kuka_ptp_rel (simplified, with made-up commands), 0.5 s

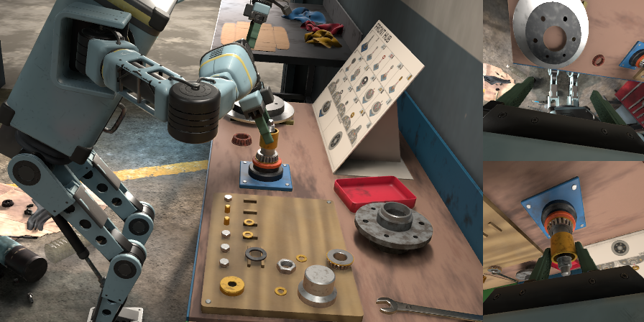R joints 111 52 -82 134 -120 94 87, 466 -213 103, 46 -7 -89, 14 99 0, 45. L joints 138 57 -95 110 -56 92 -123, 420 227 209, -23 -27 -94, 5 -96 27, 110. Torso joints 380. Base. Camera 346 -1474 654, 4 89 -45, 100 -1 7

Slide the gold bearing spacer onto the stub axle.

R: PTP_REL {A1 -1.87, A2 0.16, A3 -1.10, A4 -0.13, A5 -2.58, A6 -1.17, A7 0.20}
R: GRIP(34.4)
